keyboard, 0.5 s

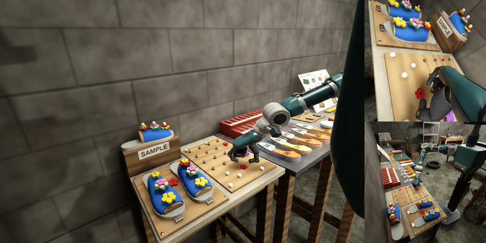R 205 391 576, 0 100 0, -96 0 28, 21, tips 17 21 106, 17 72 107, 6 43 74, -10 40 66, -22 39 59. Base. Camera 419, -3 32 95, 99 10 0

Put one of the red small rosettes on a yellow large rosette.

> a2 f20 w1 x1
